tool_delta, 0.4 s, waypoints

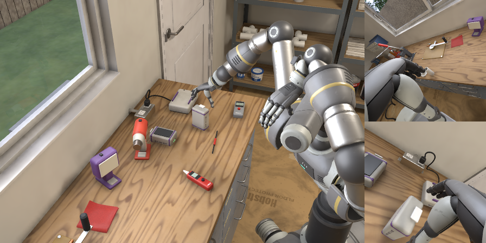R 64 1041 1482, -6 100 -8, -79 0 61, 81, tips 12 -18 100, 17 93 102, 3 97 102, -11 97 98, -24 94 81. L 255 689 898, 0 100 0, 92 0 40, 81, tips 13 10 103, 18 -89 104, 3 -89 105, -11 -90 102, -24 -88 86. Camera 1179, -2 61 79, 100 3 0

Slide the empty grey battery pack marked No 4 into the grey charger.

R535499508501449501500t501500500i501503497m500500500r500500500l500500500 L500501500
